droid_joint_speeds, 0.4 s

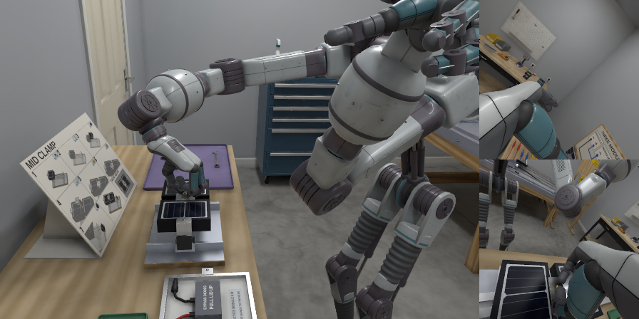R joints 95 21 -84 65 117 -86 -88, 736 8 134, -1 0 -100, -65 76 0, 0, tips 24 43 133, 27 72 135, 8 54 92. L joints 71 -4 30 130 -28 -89 57, 636 527 579, 97 7 -24, 7 -100 -1, 119, tips 21 14 152, 30 -130 154, 6 -130 154. Torso joints 528. Base. Camera 941 859 612, -36 -85 -39, -93 38 3

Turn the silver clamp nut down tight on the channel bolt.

[0.09, 0.42, -0.24, 0.69, -0.37, 1.16, 1.73, 1.00, -0.001, 0.007, -0.002, -0.001, -0.005, -0.002, 0.001, 0.000, -0.013, -0.01, 0.00, 0.01, -0.01, 0.01, 0.01, 0.00, 0.00, 0.000, 0.000, 0.000, 0.000, 0.000, 0.000, 0.000, 0.000, 0.000, 0.001, 0.000, 0.000, 0.000]
